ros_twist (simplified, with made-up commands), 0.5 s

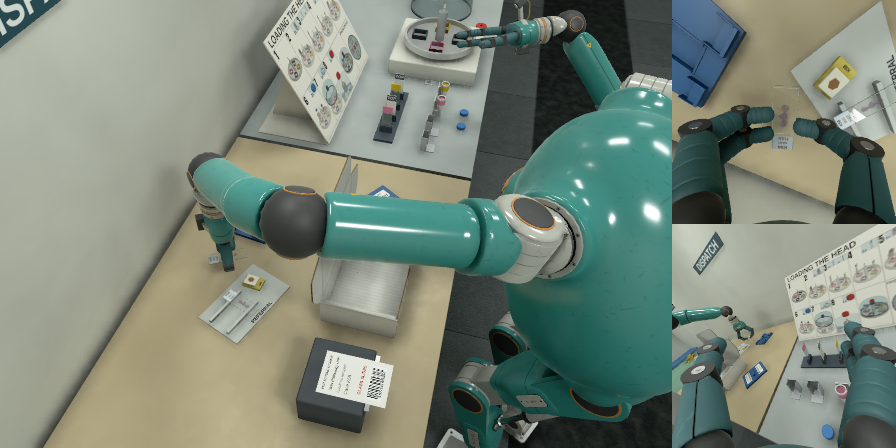R 465 -308 238, 63 77 -7, 68 -59 -43, 126, tips 0 -75 146, 12 74 147, -12 74 147. L 563 408 36, 1 0 -100, -82 57 -1, 18, tips 0 18 129, 12 -17 130, -12 -18 130. Base. Camera -61 797 925, 43 -50 -75, -76 -65 0

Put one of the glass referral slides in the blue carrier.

right_twist: {linear: {x: 0.000, y: 0.000, z: 0.000}, angular: {x: 0.00, y: 0.00, z: 0.00}}
right_gripper: {position: 0.126}
right_thumb: {thumb_x: 0.000, thumb_y: 0.000, thumb_z: 0.000}
right_index: {index_x: 0.000, index_y: 0.000, index_z: 0.000}
right_middle: {middle_x: 0.000, middle_y: 0.000, middle_z: 0.000}
left_twist: {linear: {x: 0.114, y: -0.119, z: 0.005}, angular: {x: -0.02, y: 0.00, z: 1.04}}
left_gripper: {position: 0.003}
left_thumb: {thumb_x: 0.000, thumb_y: 0.000, thumb_z: 0.000}
left_index: {index_x: 0.000, index_y: 0.000, index_z: 0.000}
left_middle: {middle_x: 0.000, middle_y: 0.000, middle_z: 0.000}
cmd_vel: {linear: {x: 0.000, y: 0.000}, angular: {z: 0.000}}
